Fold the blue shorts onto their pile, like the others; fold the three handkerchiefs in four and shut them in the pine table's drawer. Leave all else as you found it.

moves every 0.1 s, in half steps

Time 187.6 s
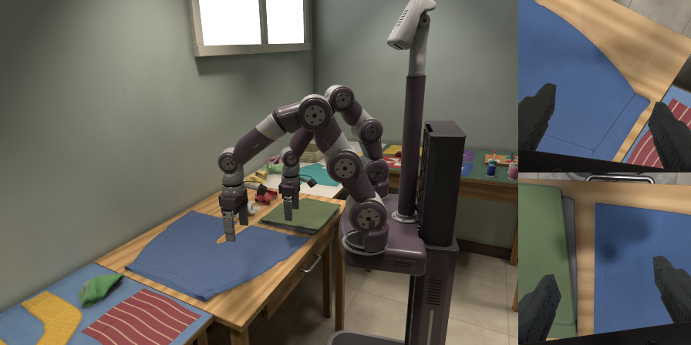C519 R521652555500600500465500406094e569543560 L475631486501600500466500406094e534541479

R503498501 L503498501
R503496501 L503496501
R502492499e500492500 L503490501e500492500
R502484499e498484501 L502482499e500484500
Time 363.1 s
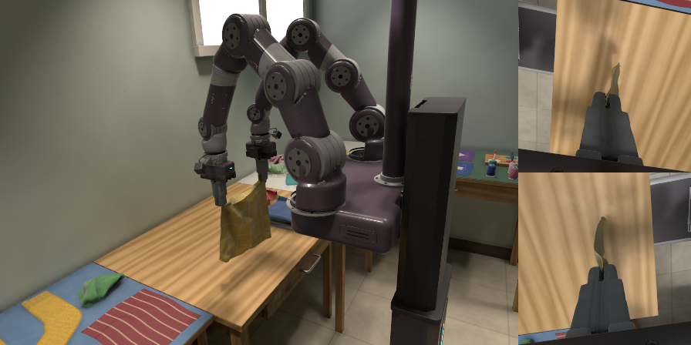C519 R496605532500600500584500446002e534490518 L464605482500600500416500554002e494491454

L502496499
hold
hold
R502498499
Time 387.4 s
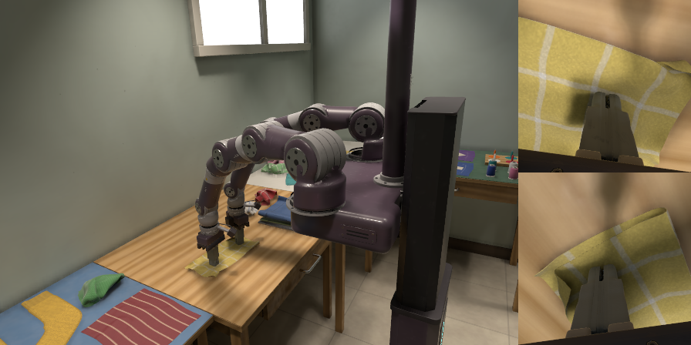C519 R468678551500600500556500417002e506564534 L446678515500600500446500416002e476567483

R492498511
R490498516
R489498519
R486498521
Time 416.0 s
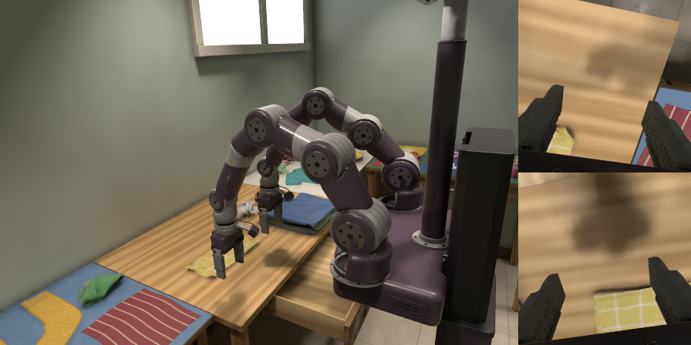C519 R499651531500600500446500416085e541539514 L465654471500600500446500416080e501541446

B543500500
B537500500
B530500500
B522500500
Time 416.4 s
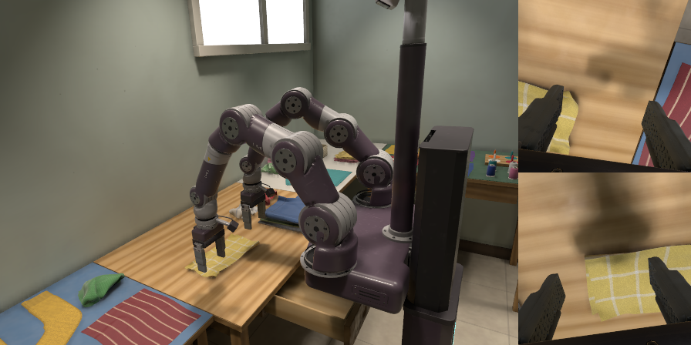C519 R485651540500600500446500416085e527539523 L451654480500600500446500416080e487541455

B515500500
B507500500
hold
hold
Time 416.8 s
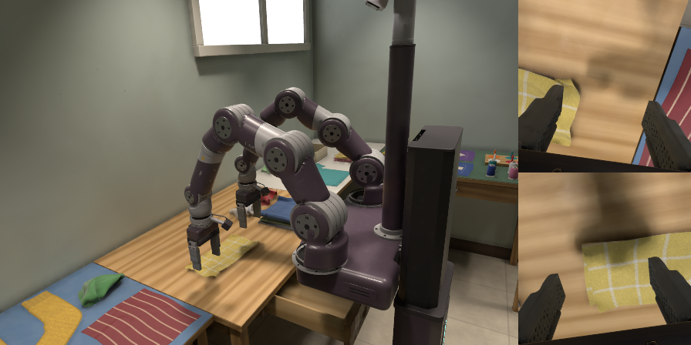C519 R481650542500600500446500416085e524539525 L448654482500600500446500416080e483541458

R488504495500500500497 L500496491
R469514491 L498494483
R453524486500502500500 L496490473
R443528484501504502495 L496486466
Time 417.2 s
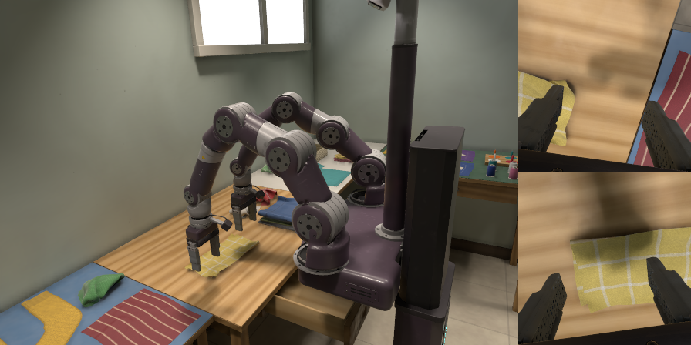C519 R476654540501600500445500416082e519544524 L448652479500600500446500416080e483539455

R444528481 L499486462
R450528480501502502496 L500486464
R457530481 L504488467
R461530484501504502500 L503488470
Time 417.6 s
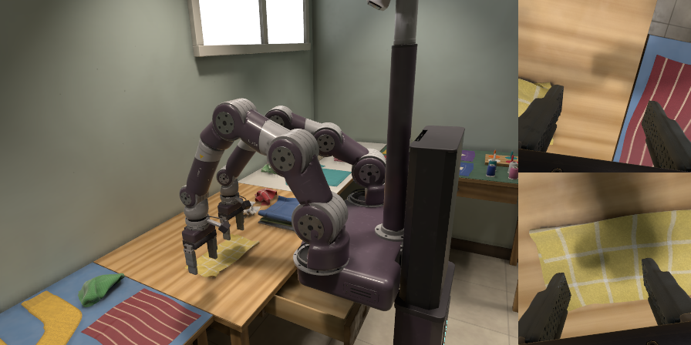C519 R464660536501600500444501417073e512554522 L447650471500600500446500416080e484536450

R469528482 L504488471
R474528484 L504488473
R479528484 L507490474
R483528484499500503497 L506490477
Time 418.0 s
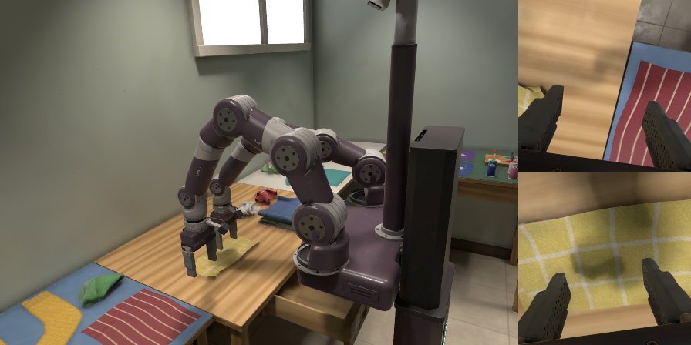C519 R458666533501600501443501418073e508562520 L448648466500600500446500416080e485534447

R487526487 L507492479
R491522491 L505492484
R496516493 L505492488
R500510496 L504494491
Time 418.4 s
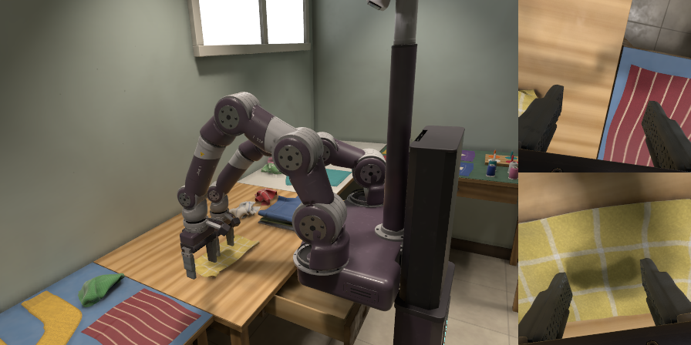C519 R455672530500600500443500418070e506568519 L449646461500600500446500416080e487532444

R501502497 L504498496
hold
hold
hold
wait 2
